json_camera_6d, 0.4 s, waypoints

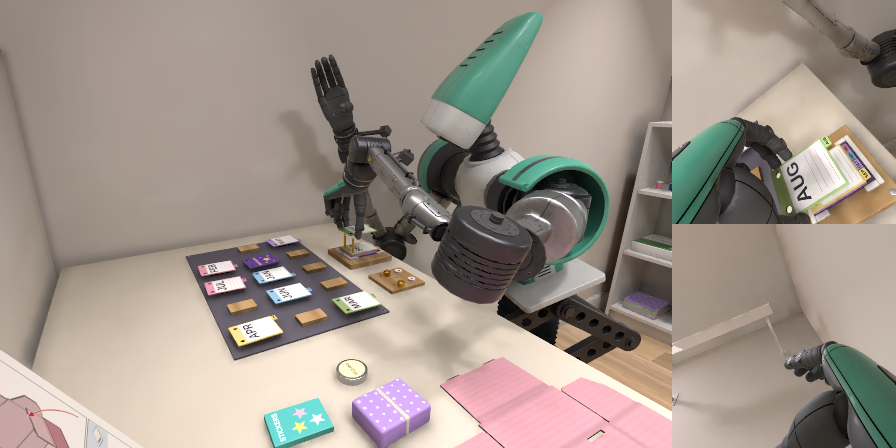R 0 -317 887, -15 -9 -98, -26 -96 13, 96, tips 15 -12 123, 21 106 124, 4 106 125, -13 107 122, -28 104 102. L 32 10 898, 2 94 35, 45 30 -84, 53, tips 15 -12 124, 24 -81 126, 6 -79 125, -10 -41 61, -21 -40 55. Base. Camera 362, -1 -95 -31
{"right": {"position": [0.000, -0.317, 0.887], "rotation": [0.952, -0.280, -0.123, -0.264, -0.956, 0.130], "gripper": 0.096, "thumb": [0.015, -0.012, 0.123], "index": [0.021, 0.106, 0.124], "middle": [0.004, 0.106, 0.125], "ring": [-0.013, 0.107, 0.122], "little": [-0.028, 0.104, 0.102]}, "left": {"position": [0.032, 0.010, 0.898], "rotation": [0.891, -0.170, 0.421, 0.453, 0.302, -0.839], "gripper": 0.053, "thumb": [0.015, -0.012, 0.124], "index": [0.024, -0.081, 0.126], "middle": [0.006, -0.079, 0.125], "ring": [-0.010, -0.041, 0.061], "little": [-0.021, -0.040, 0.055]}, "base": [0.000, 0.000, 0.000]}

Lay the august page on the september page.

{"right": {"position": [0.000, -0.318, 0.887], "rotation": [0.952, -0.279, -0.123, -0.263, -0.956, 0.130], "gripper": 0.096, "thumb": [0.015, -0.012, 0.123], "index": [0.021, 0.106, 0.124], "middle": [0.004, 0.106, 0.125], "ring": [-0.013, 0.107, 0.122], "little": [-0.028, 0.104, 0.102]}, "left": {"position": [0.038, 0.016, 0.916], "rotation": [0.891, -0.171, 0.421, 0.454, 0.306, -0.837], "gripper": 0.038, "thumb": [0.015, -0.016, 0.124], "index": [0.024, -0.080, 0.126], "middle": [0.006, -0.078, 0.125], "ring": [-0.010, -0.041, 0.061], "little": [-0.021, -0.040, 0.055]}, "base": [0.000, 0.000, 0.000]}
